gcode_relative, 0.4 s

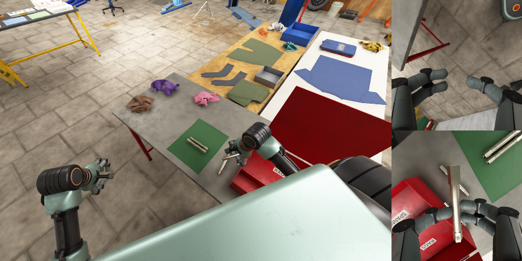R 346 -308 1012, 18 0 -98, 98 -4 17, 11, tips 0 -15 129, 12 12 131, -12 12 131. L 442 267 1042, 37 0 -93, -87 34 -35, 27, tips 0 23 130, 12 -22 131, -12 -22 131. Base. Head -20 54. Camera 124 -24 1647, 54 -20 -81, -34 -94 0

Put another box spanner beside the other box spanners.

T1 G91 G1 X0.1 Y0.3 Z0.0 A0.0 B0.0 C0.0 S0.0
T2 G91 G1 X0.1 Y0.3 Z-0.1 A0.0 B0.0 C0.0 S27.6
M100 (base) 47.6 16.4 -0.7
